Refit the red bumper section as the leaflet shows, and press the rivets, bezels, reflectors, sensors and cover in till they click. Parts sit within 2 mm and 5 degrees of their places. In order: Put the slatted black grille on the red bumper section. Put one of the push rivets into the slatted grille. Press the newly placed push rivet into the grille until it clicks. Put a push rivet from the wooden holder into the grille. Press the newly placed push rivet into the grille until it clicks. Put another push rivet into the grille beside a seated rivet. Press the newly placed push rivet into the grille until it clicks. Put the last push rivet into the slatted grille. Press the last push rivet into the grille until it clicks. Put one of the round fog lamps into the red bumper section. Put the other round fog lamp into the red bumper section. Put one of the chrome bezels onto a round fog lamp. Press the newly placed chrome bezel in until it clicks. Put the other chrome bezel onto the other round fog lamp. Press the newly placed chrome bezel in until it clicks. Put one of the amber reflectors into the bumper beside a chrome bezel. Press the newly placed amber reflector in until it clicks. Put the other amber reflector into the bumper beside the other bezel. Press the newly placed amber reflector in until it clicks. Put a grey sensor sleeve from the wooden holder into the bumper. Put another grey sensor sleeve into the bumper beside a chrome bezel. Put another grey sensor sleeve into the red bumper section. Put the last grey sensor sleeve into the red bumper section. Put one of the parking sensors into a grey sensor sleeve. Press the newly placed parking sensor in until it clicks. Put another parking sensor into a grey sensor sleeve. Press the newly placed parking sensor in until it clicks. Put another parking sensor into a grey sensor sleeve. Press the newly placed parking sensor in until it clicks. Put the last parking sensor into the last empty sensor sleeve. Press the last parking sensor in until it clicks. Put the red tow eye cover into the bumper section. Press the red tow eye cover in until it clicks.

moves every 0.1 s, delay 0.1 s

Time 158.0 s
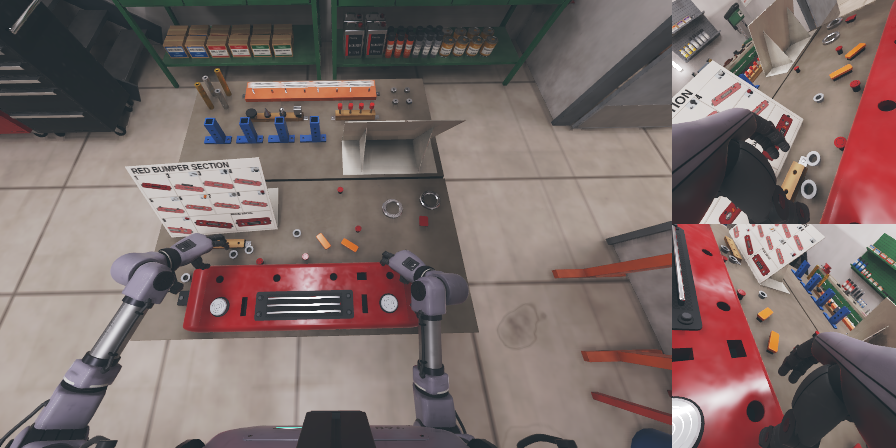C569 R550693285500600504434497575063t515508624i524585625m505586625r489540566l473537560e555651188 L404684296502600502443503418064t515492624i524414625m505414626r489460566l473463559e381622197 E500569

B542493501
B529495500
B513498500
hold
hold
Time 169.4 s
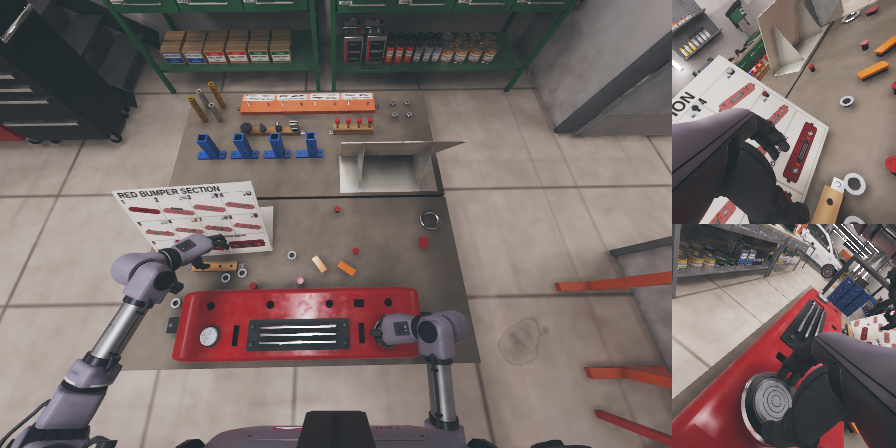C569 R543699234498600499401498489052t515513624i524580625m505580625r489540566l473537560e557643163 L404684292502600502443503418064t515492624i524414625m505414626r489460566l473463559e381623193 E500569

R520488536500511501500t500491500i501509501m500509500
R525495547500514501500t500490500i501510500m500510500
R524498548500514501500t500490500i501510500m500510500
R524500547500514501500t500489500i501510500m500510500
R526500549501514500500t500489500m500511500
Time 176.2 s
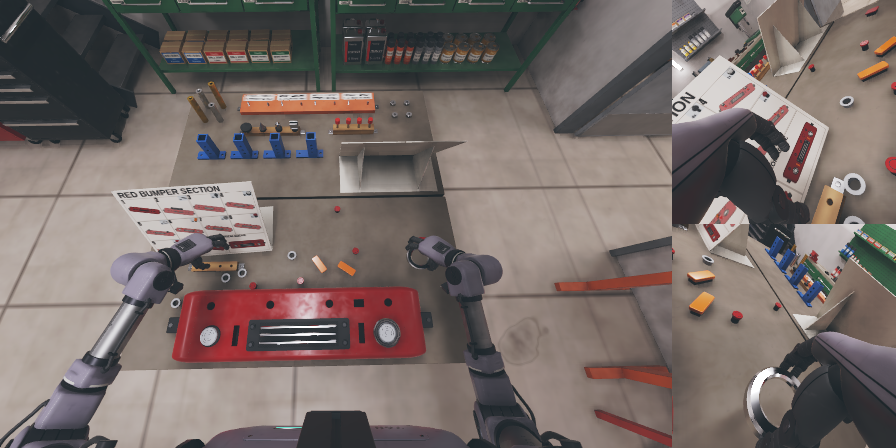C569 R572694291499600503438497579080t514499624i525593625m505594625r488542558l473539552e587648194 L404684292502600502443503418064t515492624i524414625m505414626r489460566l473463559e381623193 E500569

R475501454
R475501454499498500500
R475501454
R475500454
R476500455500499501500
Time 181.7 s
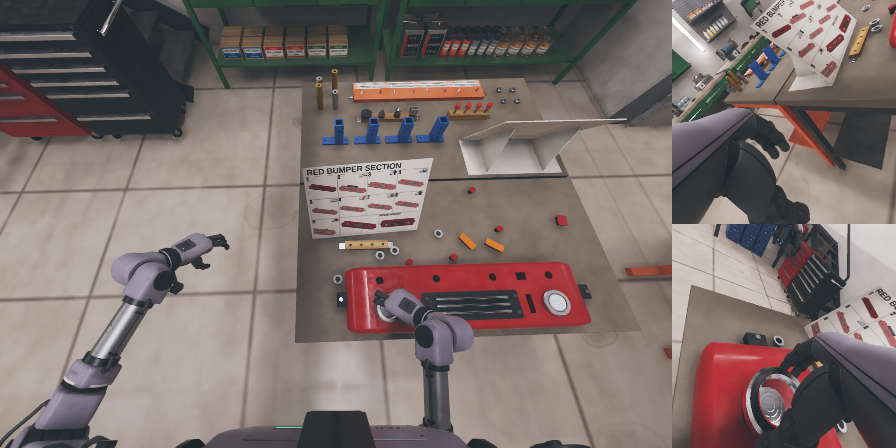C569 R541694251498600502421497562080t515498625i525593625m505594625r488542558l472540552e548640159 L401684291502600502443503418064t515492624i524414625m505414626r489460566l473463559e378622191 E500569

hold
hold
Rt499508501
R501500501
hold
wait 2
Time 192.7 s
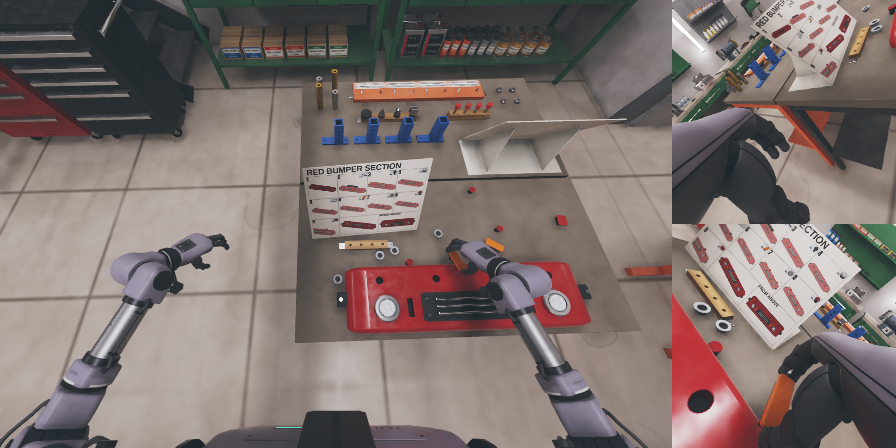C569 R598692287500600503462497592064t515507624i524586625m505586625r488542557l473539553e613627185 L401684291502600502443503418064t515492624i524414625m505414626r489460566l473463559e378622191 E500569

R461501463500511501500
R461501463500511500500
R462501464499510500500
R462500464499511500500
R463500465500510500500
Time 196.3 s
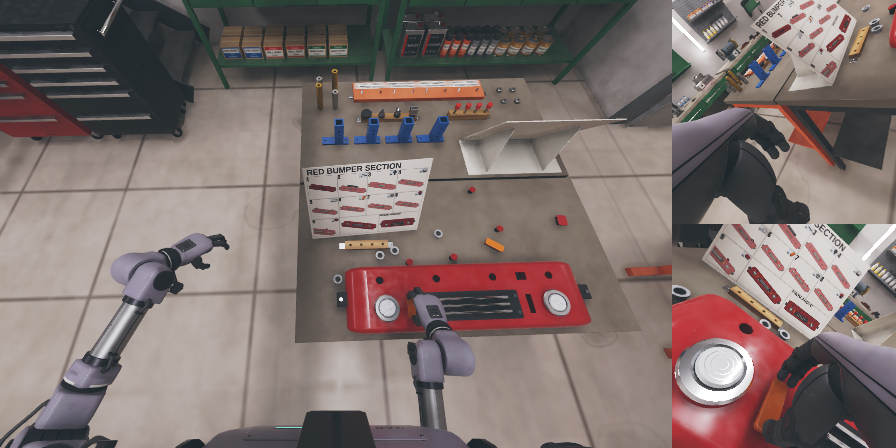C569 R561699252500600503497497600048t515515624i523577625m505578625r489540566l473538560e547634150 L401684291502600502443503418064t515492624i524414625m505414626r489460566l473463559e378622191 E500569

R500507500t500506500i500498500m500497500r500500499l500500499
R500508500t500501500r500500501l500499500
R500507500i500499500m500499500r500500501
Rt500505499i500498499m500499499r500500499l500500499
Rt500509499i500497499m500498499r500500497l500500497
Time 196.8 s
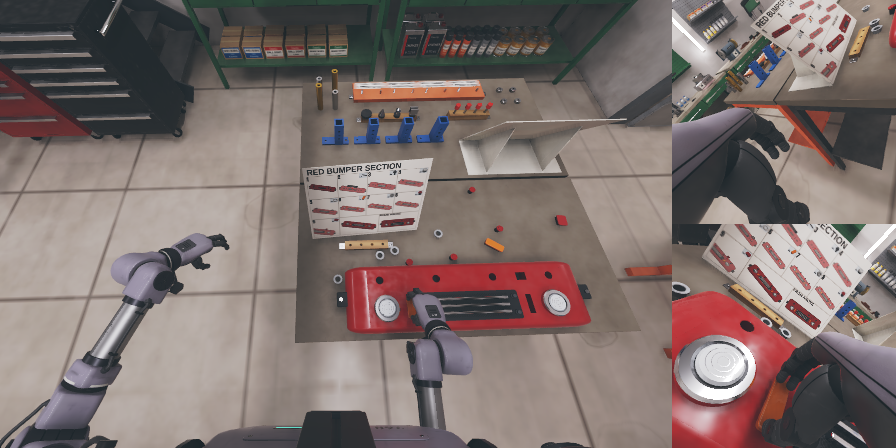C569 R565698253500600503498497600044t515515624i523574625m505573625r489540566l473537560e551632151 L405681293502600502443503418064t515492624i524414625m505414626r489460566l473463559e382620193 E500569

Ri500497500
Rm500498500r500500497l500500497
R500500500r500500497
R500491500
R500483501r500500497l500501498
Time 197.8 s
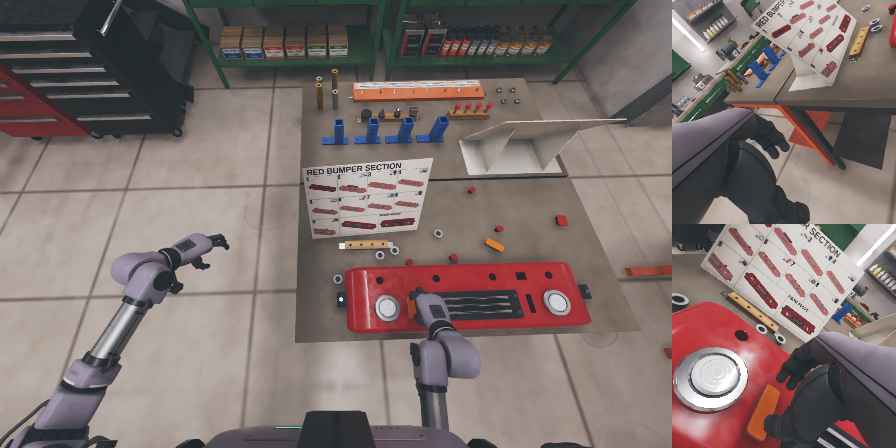C569 R561693252500600503497497600039t515520625i523574625m505574625r489540566l473537559e546633149 L401684291502600502443503418064t515492624i524414625m505414626r489460566l473463559e378622191 E500569

hold
B499497500
B498489501
B495478501
R502500500 B492466502
B489457503
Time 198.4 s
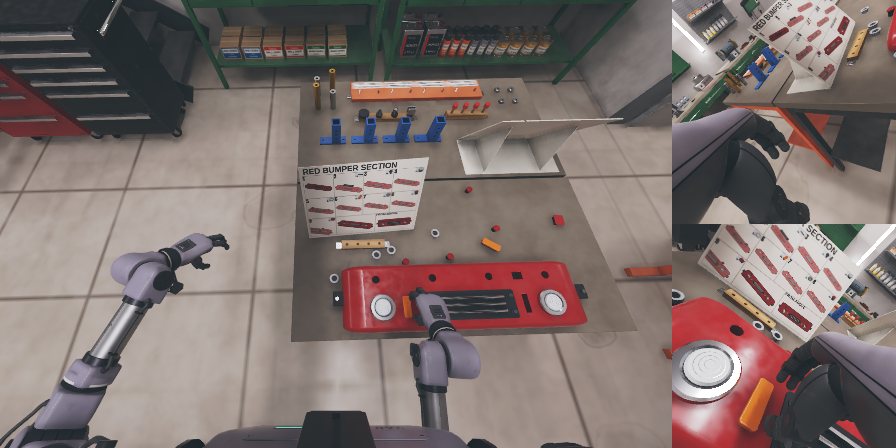C569 R563695254500600503497497600040t515520625i523574625m505574625r489540566l473537559e546635151 L403685292502600502443503418064t515492624i524414625m505414626r489460566l473463559e379624193 E500569

B487447504
B486441504
B485435504
B484432504
B484431504
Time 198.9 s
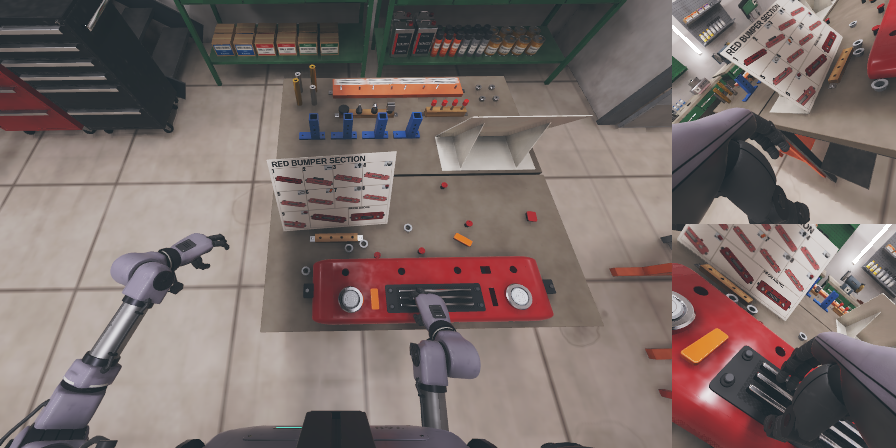C568 R570691258500600503497497600040t515520625i523574625m505574625r489540566l473537559e550631156 L410681297502600502443503418064t515492624i524414625m505414626r489460566l473463559e383620199 E500569

B484434504
B485439504
B487445504
B489452503
B491460503
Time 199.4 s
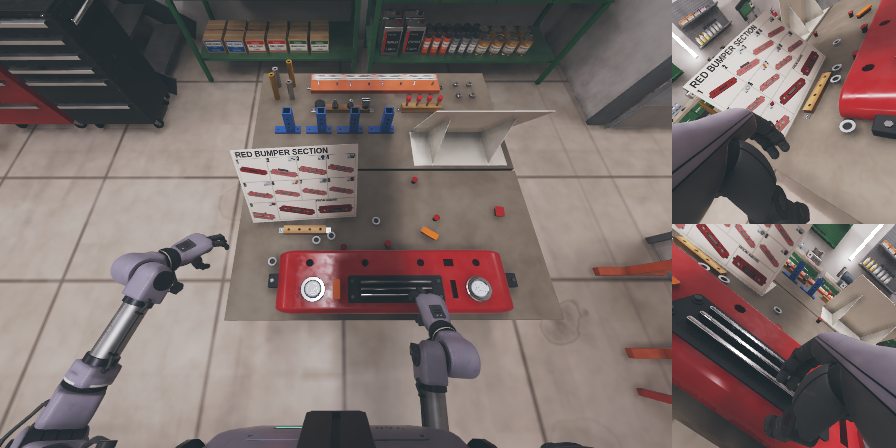C569 R565687252500600503498497600040t515520625i523574625m505574625r489540566l473537559e546627150 L405677292502600502442503418064t515492624i524414625m505414626r489460566l473463559e379616194 E500569

B493470502
B496483501
hold
hold
hold
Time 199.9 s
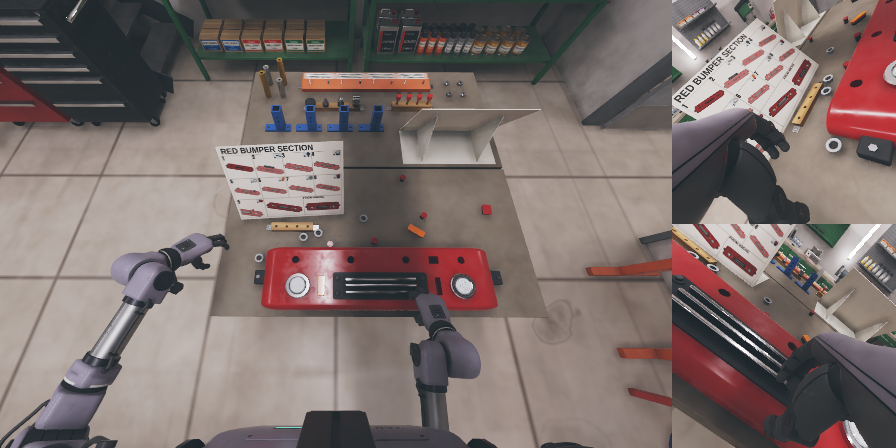C568 R560694254500600503498497600040t515520625i523574625m505574625r489540566l473537559e544633151 L400684294502600502442503418064t515492624i524414625m505414626r489460566l473463559e376623195 E500569

hold
hold
hold
R503500513500495500500t500499500
R506500527500490500500t500496500i500504500m500504500
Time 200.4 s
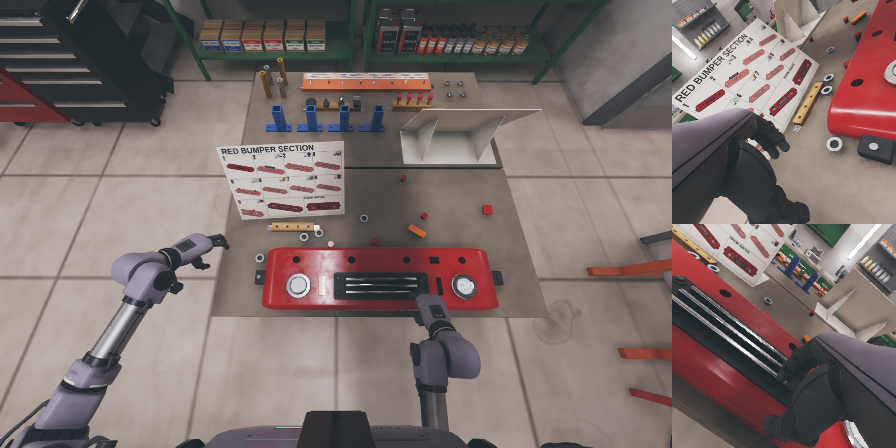C569 R561694252500600503498497600040t515520625i523574625m505574625r489540566l473537559e545633149 L401684292502600502442503418064t515492624i524414625m505414626r489460566l473463559e378623193 E500569

R511499540500485500500t500493500i501507500m500508500
R511500544500483500500t500490500i501510500m500510500
R512500549500481500500t500489500i501510500m500510500
R512499550500481500500t500489500i501511500m500510500
R512499550500481500500t500490500i501509500m500509500
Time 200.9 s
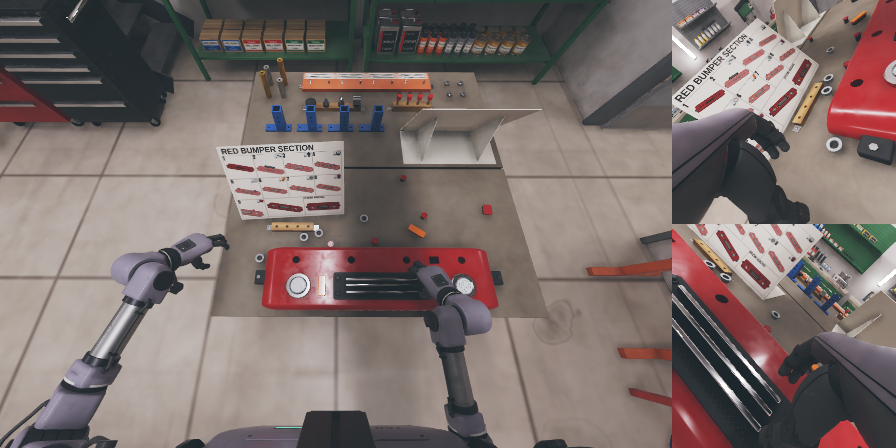C569 R566694274499600502469497595064t515507625i524587625m505587625r489540566l473537559e567644167 L401684292502600502442503418064t515492624i524414625m505414626r489460566l473463559e378623193 E500569

R512499548500481500500m500506500
R511500548500481500500
R511499549500481500500
R512499550500481500500
R512499550500482500500
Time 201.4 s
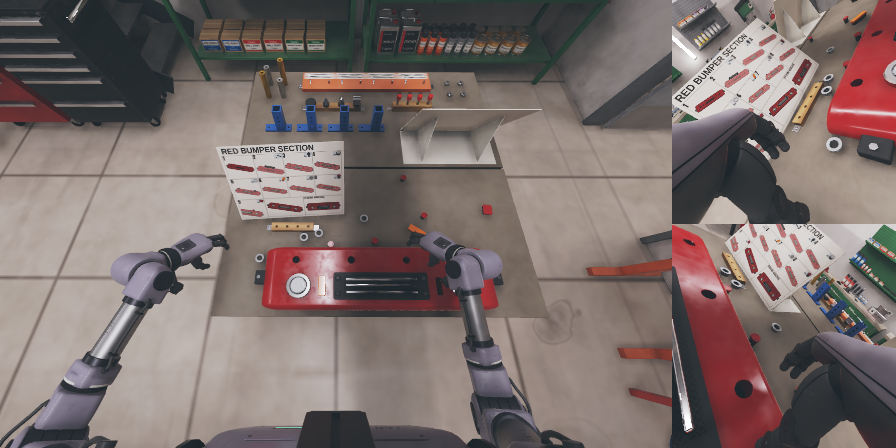C569 R573694299498600502439498579080t515499625i525594625m505594625r489540566l473537559e583648197 L401684292502600502442503418064t515492624i524414625m505414626r489460566l473463559e378623193 E500569

R512500547500482500500
R510500546500482500500
R509500537500486500500
R506500527500490500500
R504500514
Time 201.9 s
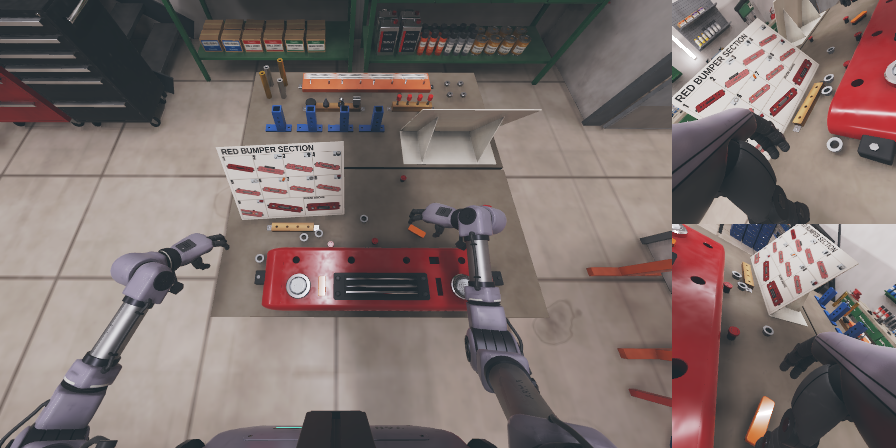C569 R578694321498600501419497558080t515499625i525594625m505594625r489540566l473537559e585644228 L401684292502600502442503418064t515492624i524414625m505414626r489460566l473463559e378623193 E500569

R501499505501498500500
hold
hold
hold
hold
R499501499
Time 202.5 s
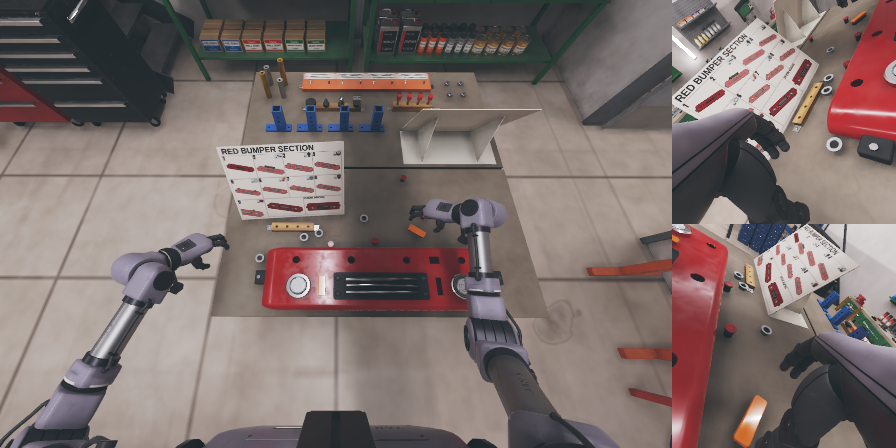C569 R579694323497600502417497555080t515499625i525594625m505594625r489540566l473537559e584643233 L401684292502600502442503418064t515492624i524414625m505414626r489460566l473463559e378623193 E500569

hold
R499500500
hold
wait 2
R500511500499501500500
R501522500499503499500
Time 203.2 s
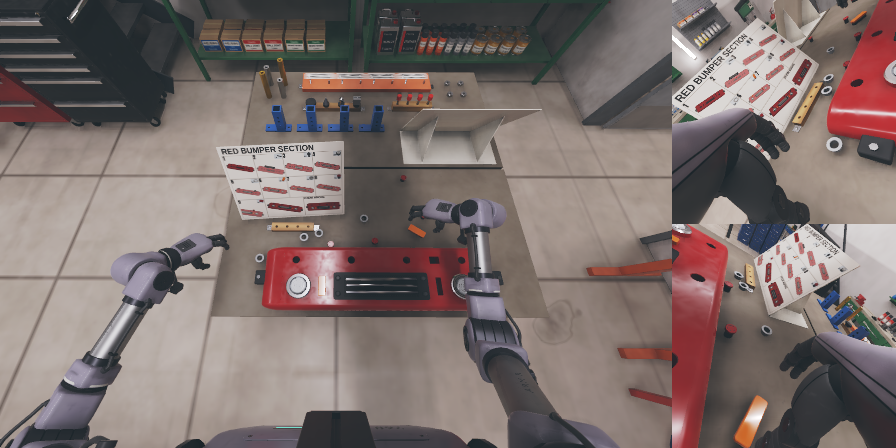C569 R578694323498600502417497555080t515499625i525594625m505594625r489540566l473537559e584643233 L401684292502600502442503418064t515492624i524414625m505414626r489460566l473463559e378623193 E500569

R500532500
R500535500
R500531500
R500523500
R501517500
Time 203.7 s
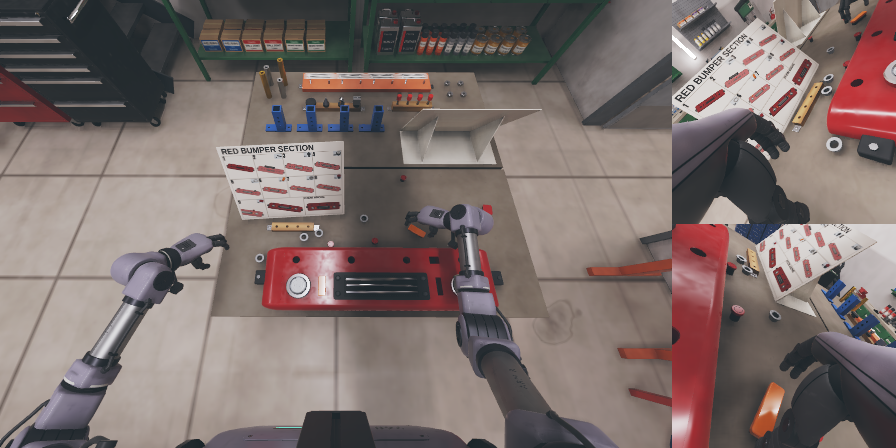C569 R578708323498600500418498557080t515499625i525594625m505594625r489540566l473537559e580643236 L401684292502600502442503418064t515492624i524414625m505414626r489460566l473463559e378623193 E500569

R501512500
R500507500
hold
hold
Ri500497500m500498500
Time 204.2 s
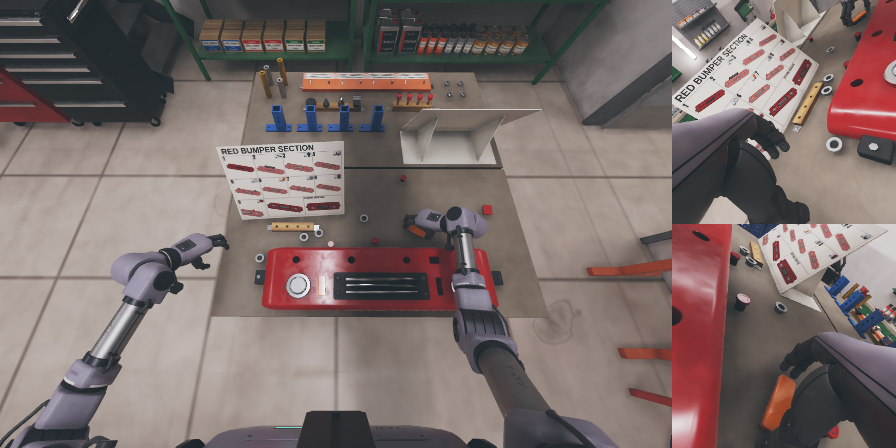C569 R579714323498600501418498557080t515499625i525594625m505594625r489540566l473537559e579643238 L401684292502600502442503418064t515492624i524414625m505414626r489460566l473463559e378623193 E500569

Rt500504500i499494500m500495500
Rt500508500i499491500m500492500
Rt500510500i499490500m500490500
Rt500510500i499494500m500495500
Rt500499500i500499500m500500499
Rt501503500i500497500m500498499r500500499
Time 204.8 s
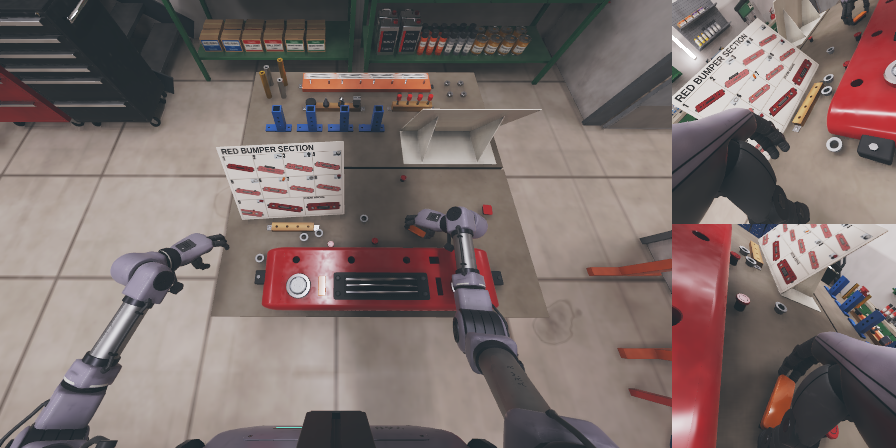C569 R578714323498600501418498557065t515505625i524585625m505585626r489540566l473537559e579643238 L401684292502600502442503418064t515492624i524414625m505414626r489460566l473463559e378623193 E500569

Rt501507500i500496500m500496499r500500497l500500498
Rm500497500
Rt500508500i500496500m500497500r500500497l500500497
R500498500i500495500r500500497
R500490500r500500497l500500498
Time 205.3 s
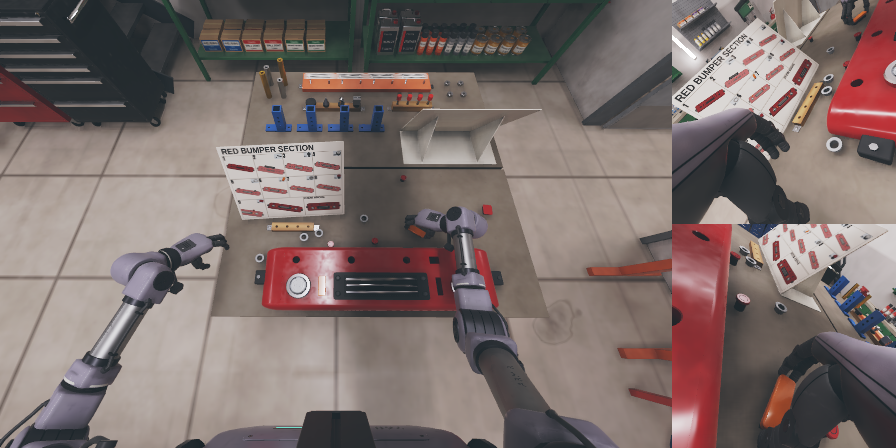C569 R578714323498600501418498557064t515505625i524585625m505585625r489540563l473537557e579643238 L401684292502600502442503418064t515492624i524414625m505414626r489460566l473463559e378623193 E500569

R500479500r500500497l500500498
R501466500
R501457500r500501498l500501498
R500459500
R499468500500500501500
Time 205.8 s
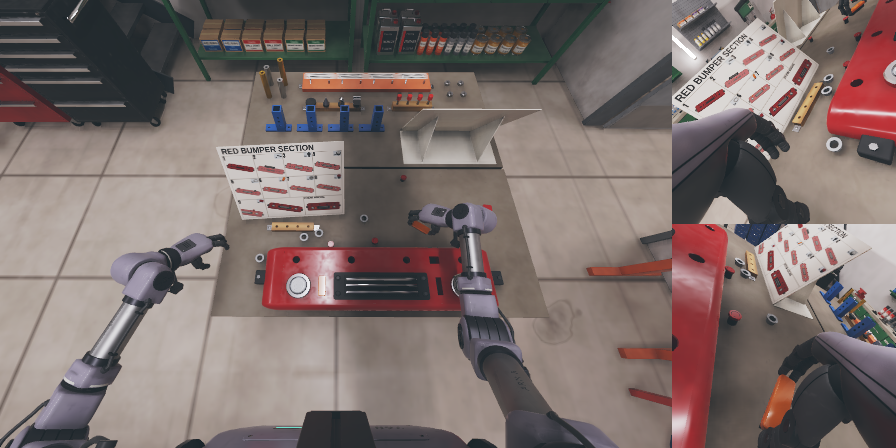C569 R579701323499600501418498558064t515505624i524584625m505585625r489540559l473538554e582643234 L401684292502600502442503418064t515492624i524414625m505414626r489460566l473463559e378623193 E500569

R499482500r500501499l500501499
hold
hold
hold
R503500491500505500500
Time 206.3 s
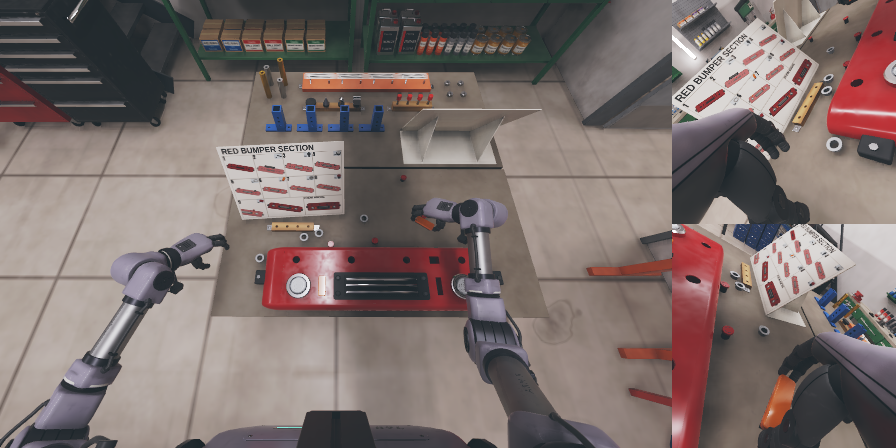C569 R578692323498600501418498558064t515505624i524584625m505585625r488542557l473539552e584643233 L401684292502600502442503418064t515492624i524414625m505414626r489460566l473463559e378623193 E500569

R505500480500511500500
R506501469500516500500
R506501465500518500500
R506500464500519500500
R506500463500519500500
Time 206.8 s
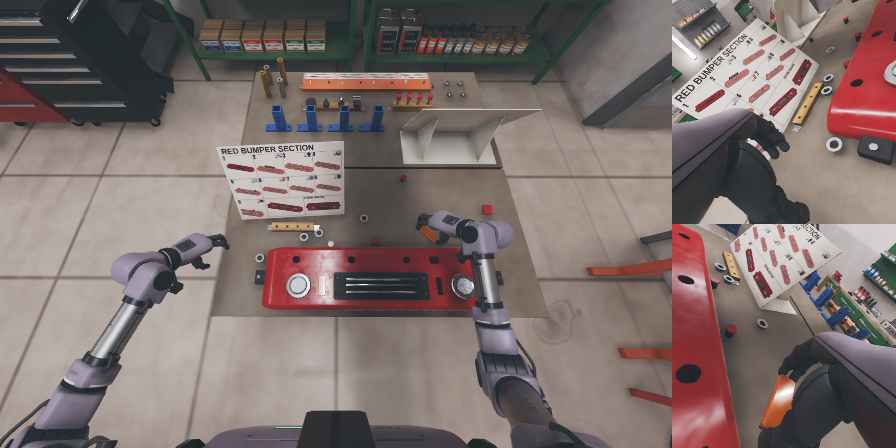C569 R581692311499600502434498575064t515505624i524584625m505585625r488542557l473539552e589645216 L401684292502600502442503418064t515492624i524414625m505414626r489460566l473463559e378623193 E500569

R507500463500519501500
R507501463500519501500
R507501464500518500500
R506500463500519500500
R506500463500519500500
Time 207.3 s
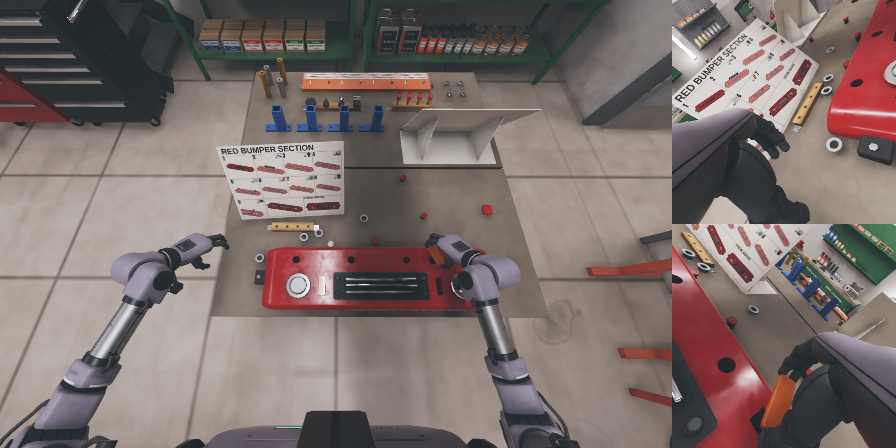C569 R584692292499600502462498593064t515505624i524584625m505585625r488542557l473539552e594642191 L401684292502600502442503418064t515492624i524414625m505414626r489460566l473463559e378623193 E500569

R507500463500519500500
R506501465501518500500
R506500466500518500500
R505501471500515500500
R504500480500510500500
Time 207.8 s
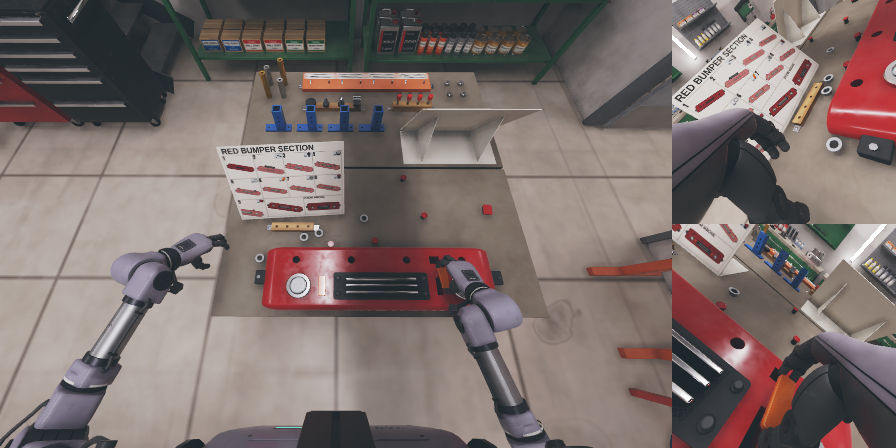C569 R587692273499600502495498600064t515505624i524584625m505585625r488542557l473539552e594635169 L401684292502600502442503418064t515492624i524414625m505414626r489460566l473463559e378623193 E500569

R502501489500506500500
hold
hold
hold
R500510500499499499500
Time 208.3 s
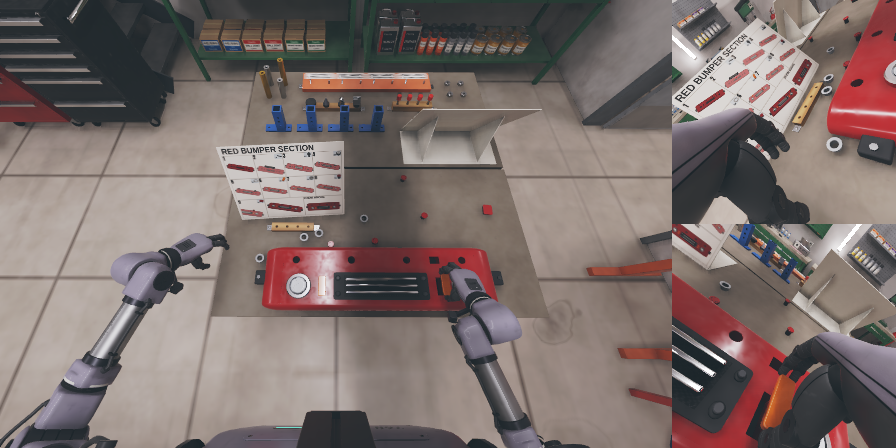C569 R588692270500600503503497600064t515505624i524584625m505585625r488542557l473539552e593633163 L401684292502600502442503418064t515492624i524414625m505414626r489460566l473463559e378623193 E500569

R500520500499498499500
R499521500
R500517500
R500513500
R500512500t501505500i500497500
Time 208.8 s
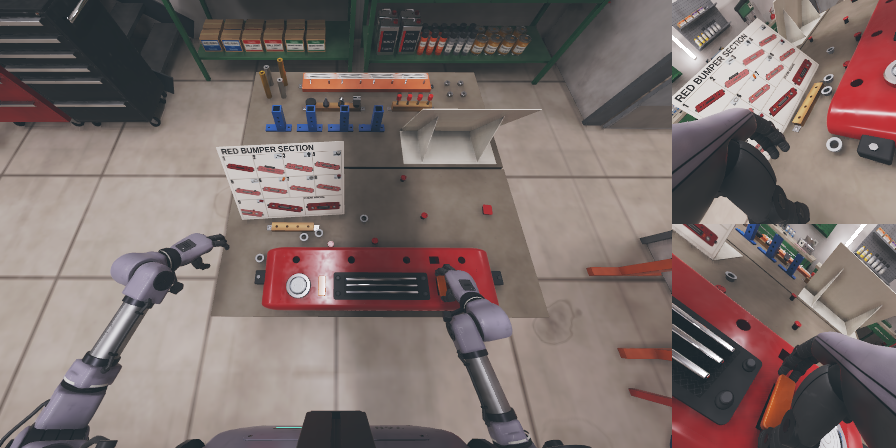C569 R588700270500600502501498600064t515505624i524584625m505585625r488542557l473539552e588636165 L401684292502600502442503418064t515492624i524414625m505414625r489460566l473463559e378623193 E500569

Rt500502500i500499500m500499500
Rt500499500i500501500m500501500
R500499500
R500499500t500499500i500501500m500501500
R500499500t500499500i500501500m500501500
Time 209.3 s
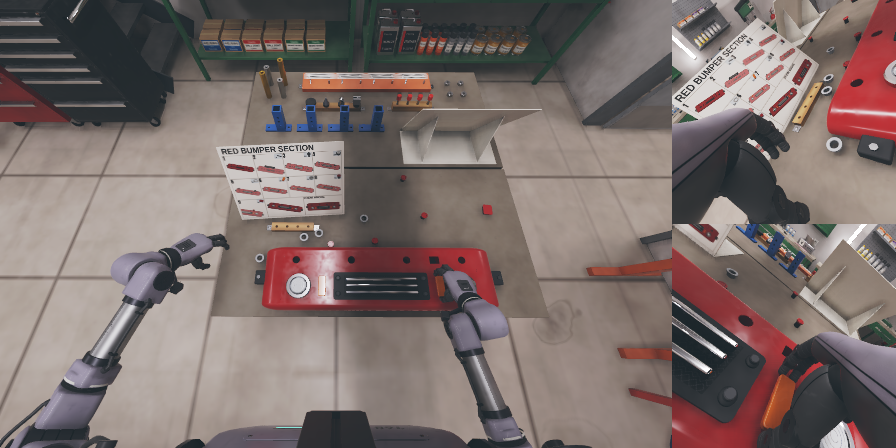C569 R588703270500600502501498600067t515504624i524586625m505586625r488542557l473539552e586637165 L401684292502600502442503418064t515492624i524414625m505414626r489460566l473463559e378623193 E500569

R501498500t500497500i500503500m500503500
R501493499t500496500i500503500m500504500
R501489498t500502500i500497500m500498500r500498509l500498507
R500490499t500507500i499493500m500493500
Rt500511500i499490500m500489500
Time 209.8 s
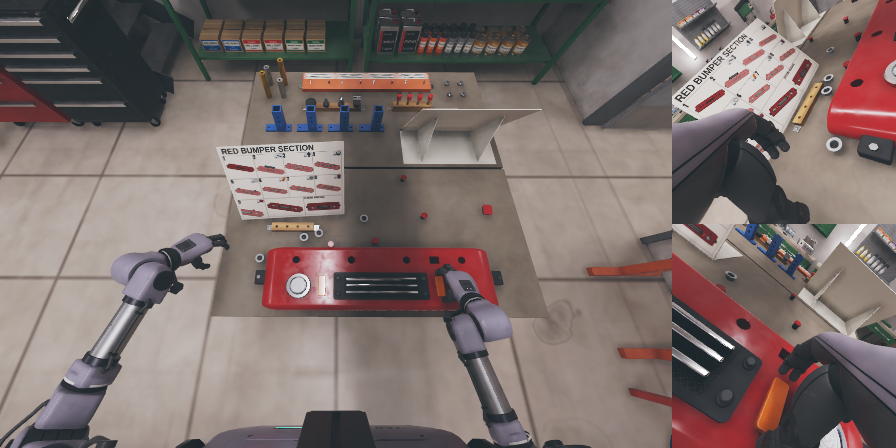C569 R589699269500600502501498600069t515503624i524586625m505587625r489540562l473537556e588636164 L401684292502600502442503418064t515492624i524414625m505414626r489460566l473463559e378623193 E500569

Rt500511500m500489500
Rt500511500i500495500m500495500
Rt500503500i500496500m500496500
Rt500503500
R500502500t500501500i500499500m500499500
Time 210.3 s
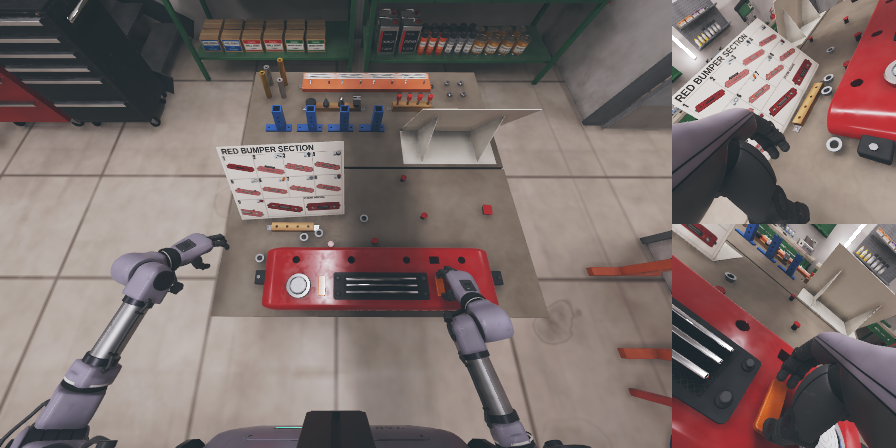C569 R588699269500600502501498600045t515516625i523576625m505575625r489540566l473537559e589635164 L401684292502600502442503418064t515492624i524414625m505414625r489460566l473463559e378623193 E500569

R500505500t501506499i500497499m500497499r500500498l500501499
R500508500t500502500i500499500m500499500r500501500l500500501
R500508500t500503500i500499500m500499500l500500501
R500506499t500500501i500501501m500501501r500500501
hold
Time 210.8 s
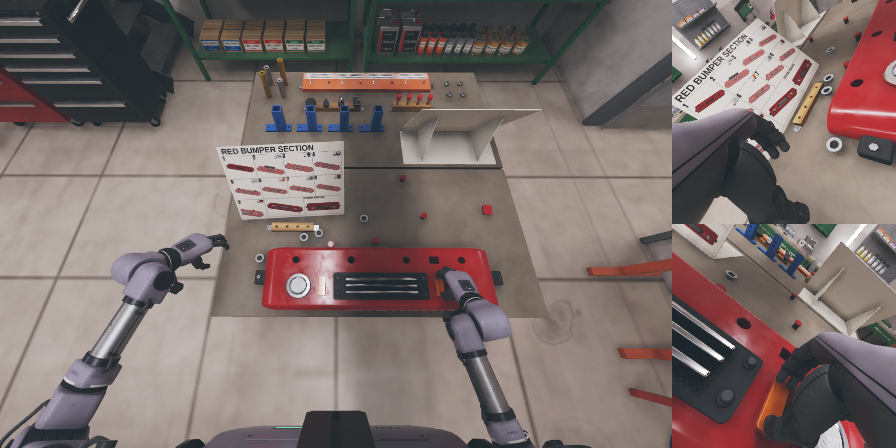C568 R585702274500600502500498600039t515519624i523574625m505573625r489541566l473537560e585638169 L398685297502600502442503418064t515492624i524414625m505414626r489460566l473463559e375624197 E500569

Rm500501500
R500506499
R500504499t500499500 L501500500500501500500t500498500i500502500m500502500
R501492500 L509501504500505500500t500494500i500505500m500505500
R502478503501499500500 L520503508500510500500t500491500i499508500m500509500
R505473511501492500500 L532505512500515500500t500495500i500505500m500505500
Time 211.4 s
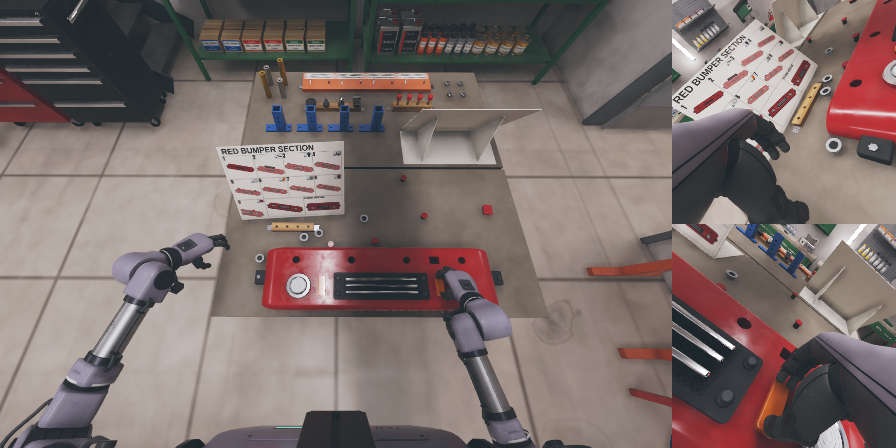C569 R588700269500600501501499600040t515519625i523574626m505574625r489540566l473537560e589636165 L403684293502600502440503420059t515490624i524416625m505416626r489460566l473463559e379625194 E500569

R507480517501485500500 L537505515500518500500t500496500i500505500m500505500
R508486522501482500500 L539505516500519500500t500497500i500504500m500504500
R509488524500481500500 L540505516500520500500t500496500i500504500
R510489525500480500500 L540506516500520500500
R510489525500480500500 L540506516500520500500t500489498i500506499m500506498r500500498l500499499
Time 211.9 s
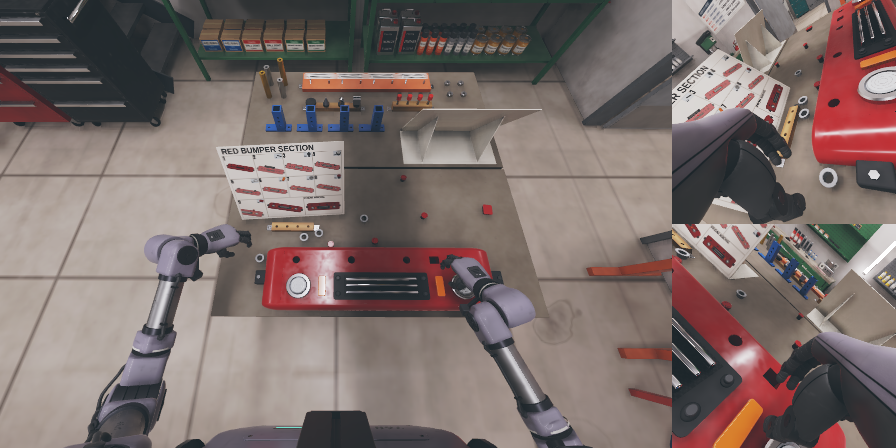C569 R591690278500600502477498597041t515519625i523574626m505574625r489540566l473537560e607629173 L421687300502600502419503442043t515482624i523425625m505425626r489460566l473463559e400642207 E500569

R509489524500481501500 L538506516500519500500t499500500i500501500m500501500r500501500l500500501
R508489523499482501500 L539506516499519500500t500502500i500499500m500499500l500500501
R507490520500485500500 L540505516499520501500r500500501
R505493515500489500500 L540505516500520501500
R503497507500494500500 L539506515500520500500i500499500
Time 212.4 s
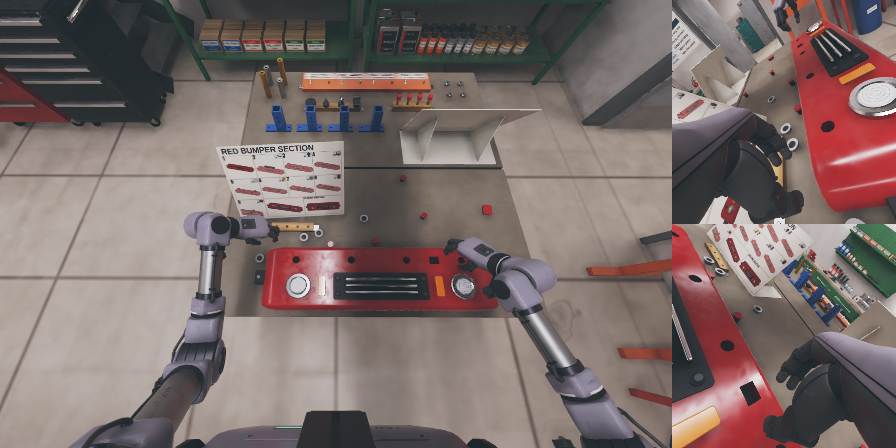C569 R596685290500600502447498585041t515519625i523574626m505574625r489540566l473537560e618623189 L441690308503600500404503474039t515480624i523426625m505426625r489460566l473462560e425649225 E500569

L539506515500519500500
L538505515500519500500
R500500500500500501500 L537505514500518500500
L531504513500515500500
L522503508500511501500
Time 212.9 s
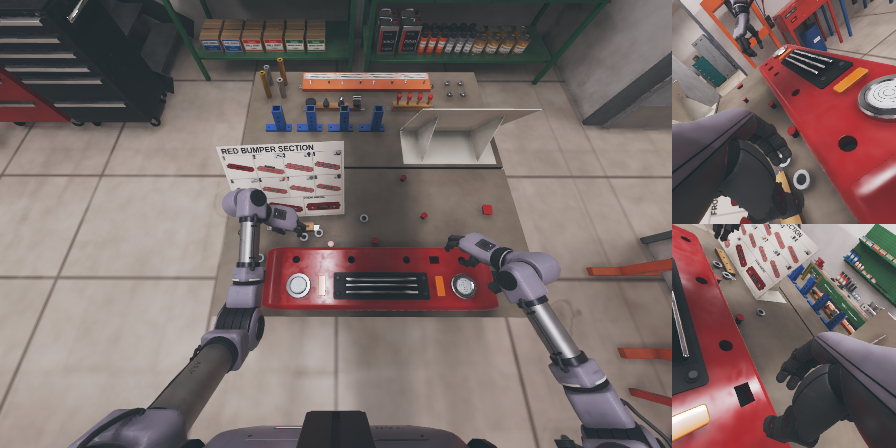C569 R597684291499600502443498582041t515519625i523574626m505574625r489540566l473537560e619623192 L461693315503600500400503508040t515481624i523426625m505426625r489460566l473462560e445645242 E500569

L511501504
L504500501500502500500
L500500500
hold
hold
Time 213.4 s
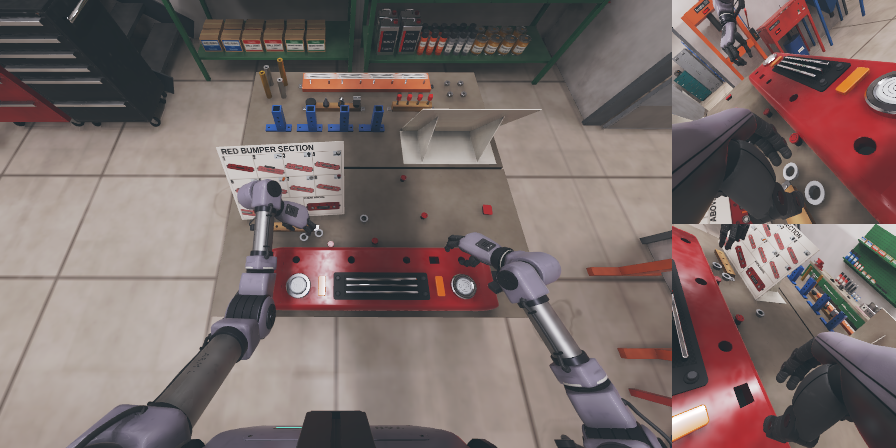C569 R597684291499600502443498582041t515519625i523574626m505574625r489540566l473537560e619623192 L467694318502600499402502519040t515481624i523426625m505426625r489460566l473462560e451642247 E500569

hold
L499500500
hold
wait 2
L500512501
L501523501
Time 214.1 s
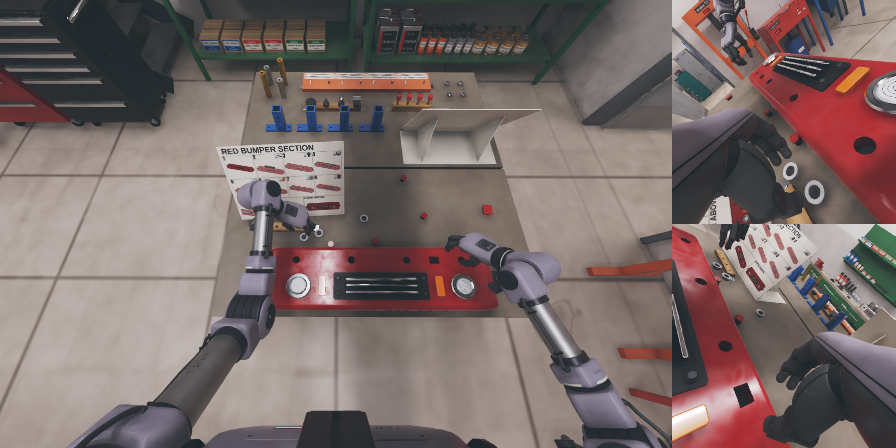C569 R597684291499600502443498582041t515519625i523574626m505574625r489540566l473537560e619623192 L467694318502600499402503518040t515481624i523426625m505426625r489460566l473462560e450642247 E500569

L501533500
L501536500
L500533500
L500524500
L500517500
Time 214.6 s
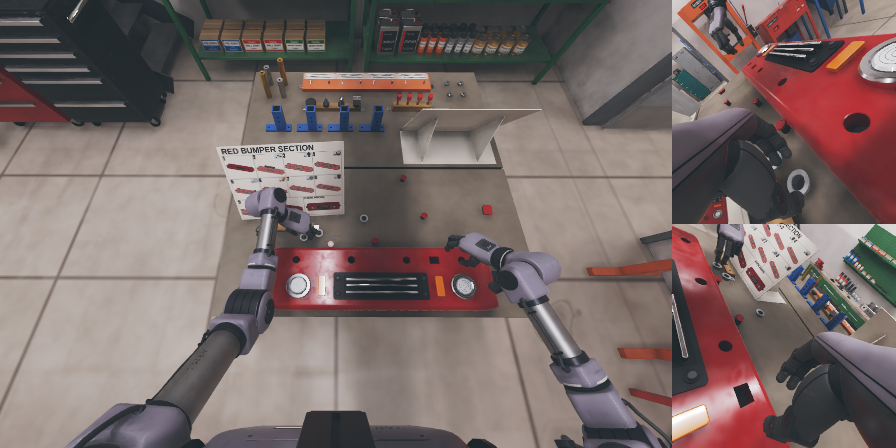C569 R597684291499600502443498582041t515519625i523574626m505574625r489540566l473537560e619623192 L468709318503600499402503519040t515481624i523426625m505426625r489460566l473462560e450640250 E500569

L500513500
L500507500
hold
L500500500
Lt500499500i500501500m500501500
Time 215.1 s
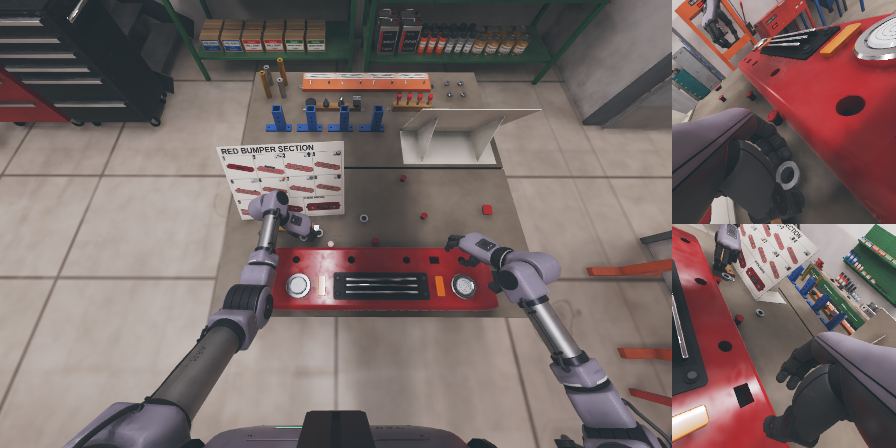C569 R597684291499600502443498582041t515519625i523574626m505574625r489540566l473537560e619623192 L468715318503600499402503518040t515481624i523426625m505426625r489460566l473462560e449639252 E500569

Lt500495500i500505500m500505500
Lt500492500i499508500m500508500
Lt500490500i499510500m500510500
Lt500499500i500501500m500501500r500500499l500500499
Lr500500498l500500498
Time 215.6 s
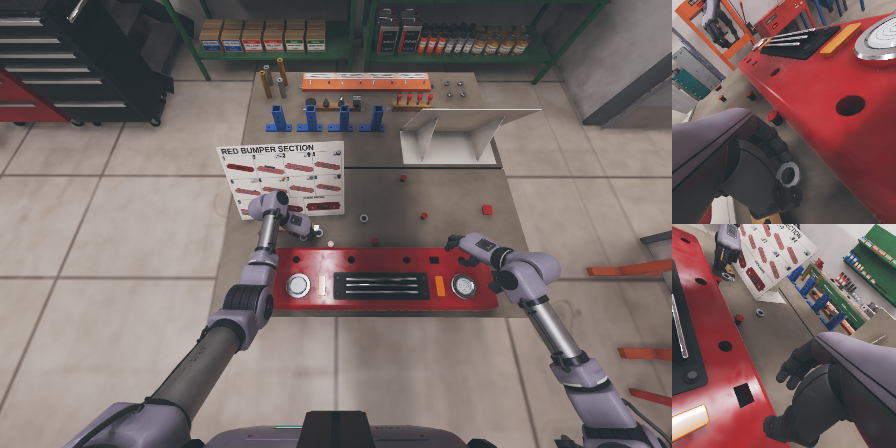C569 R597684291499600502443498582041t515519625i523574626m505574625r489540566l473537560e619623192 L468715318502600499402503518027t515475625i522433626m505433626r489460566l473462560e450639252 E500569

Lt500499499r500500497
Lt500496500i500502500m500503500l500500498
Lt500496500
L499496499
L498491498m500502499
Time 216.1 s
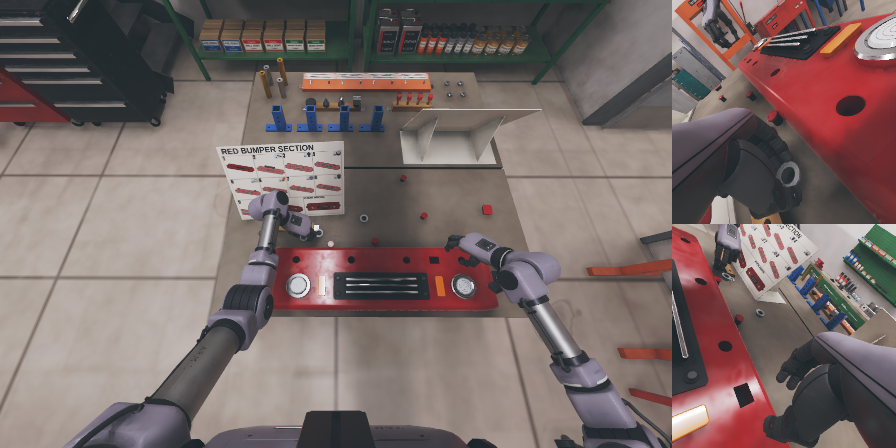C569 R597684291499600502443498582041t515519625i523574626m505574625r489540566l473537560e619623192 L468714318502600499402503518028t515475625i522432626m505432626r489460563l473462557e450639252 E500569

L498483498r500499499
L499475499
L500465500
L500461500
L500466500
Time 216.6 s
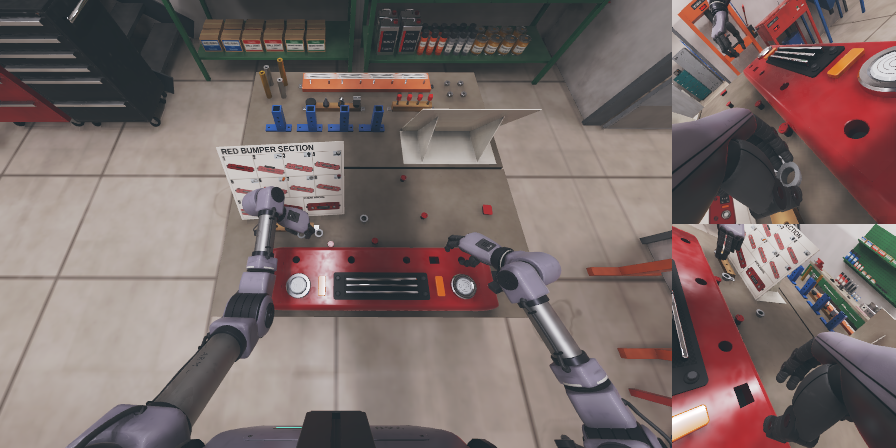C569 R597684291499600502443498582041t515519625i523574626m505574625r489540566l473537560e619623192 L467702317502600500402502518028t515475625i522432626m505432625r489459562l473462557e450642248 E500569

L500475500
L501485500
hold
hold
hold
L497500486500495500500
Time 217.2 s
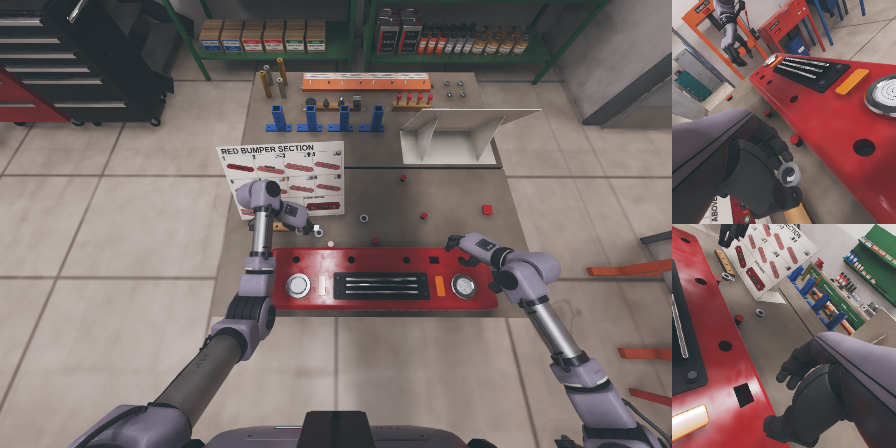C569 R597684291499600502443498582041t515519625i523574626m505574625r489540566l473537560e619623192 L467693317502600499402503518028t515475625i522432626m505432625r489459562l473462557e450642247 E500569

L495500471500490500500
L493501455499487500500
L492501451499485500500
L492500458499487500500
L494500468499490500500
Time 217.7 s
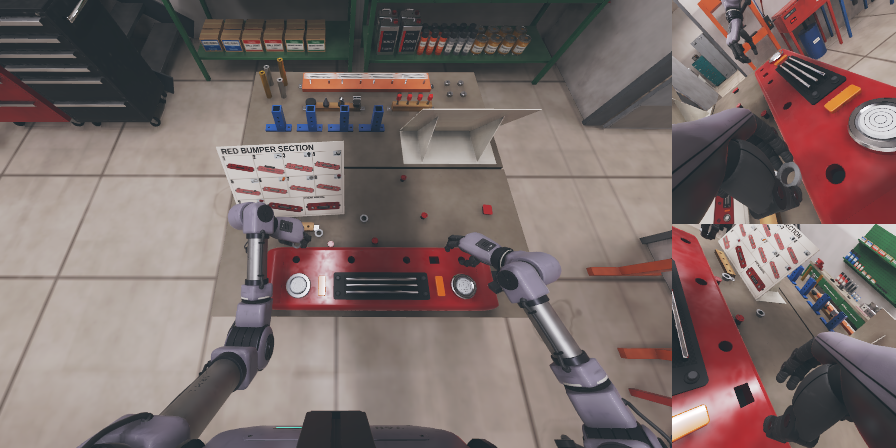C569 R597684291499600502443498582041t515519625i523574626m505574625r489540566l473537560e619623192 L465693302502600499400502502028t515475625i522432626m505432625r489459562l473462557e449650228 E500569

L497500484499494500500
hold
L500500500
hold
L501502499
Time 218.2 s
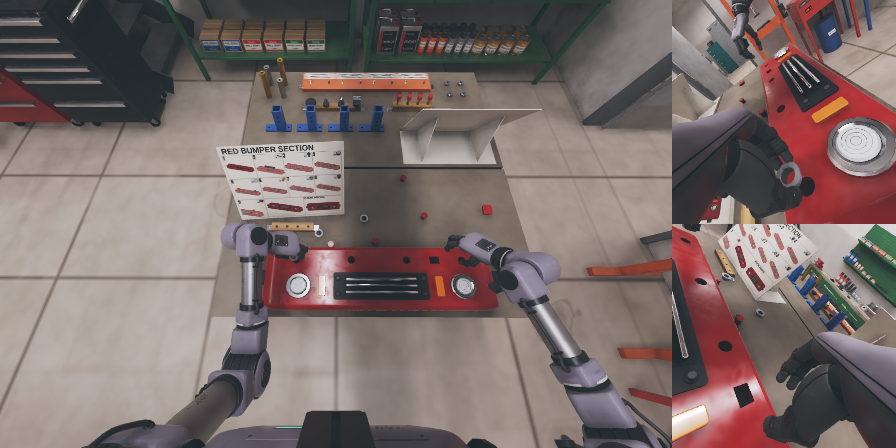C569 R597684291499600502443498582041t515519625i523574626m505574625r489540566l473537560e619623192 L463693294502600499400502492028t515475625i522432626m505432625r489459562l473462557e448652217 E500569

L501510499499501501500
L501518499
L500519500499501501500
L500517500
L500513500
